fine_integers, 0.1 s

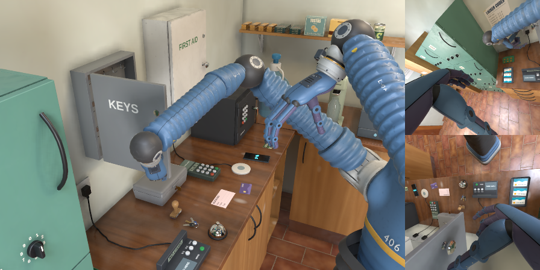R 694 -459 467, -12 -96 -24, -16 26 -95, 78, tips 15 -22 141, 15 107 142, 6 34 80, -9 31 71. L 434 -69 695, 0 0 -100, -100 0 0, 116, tips 15 27 139, 23 -111 142, 6 -111 142, -11 -111 137. Camera 883 561 1092, -29 -83 -47, -94 33 -1
69449,-45873,46651,818,-23314,18018,7783,1543,-2209,14061,1510,10737,14207,645,3412,8023,-870,3138,7063,43417,-6858,69536,22225,-22201,-42,11620,1506,2677,13883,2306,-11094,14215,601,-11081,14210,-1055,-11150,13746

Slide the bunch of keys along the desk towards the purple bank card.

68402,-45030,45735,1903,-23379,18184,6445,1542,-1209,14261,1510,9737,14207,659,3481,8090,-939,3109,7124,43401,-6865,69539,22224,-22201,-19,11620,1506,2677,13883,2306,-11094,14215,602,-11080,14210,-1055,-11150,13747
